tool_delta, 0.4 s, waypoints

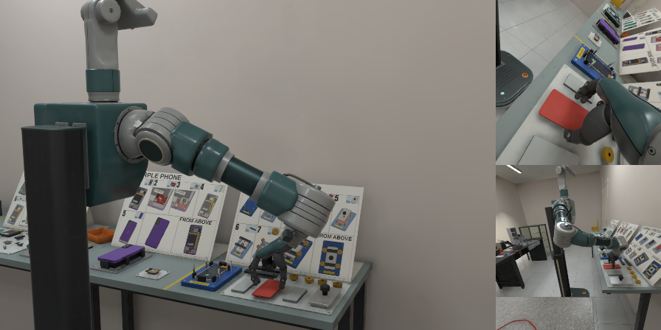R 59 533 1352, 0 100 0, -91 0 42, 61, tips 15 9 125, 24 85 125, 6 85 125, -10 40 66, -22 39 60. Base. Camera 561, 0 14 99, 100 0 0

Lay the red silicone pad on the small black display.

R500499511500500500501t500500500i500500500r500500500l500500500 B500500500
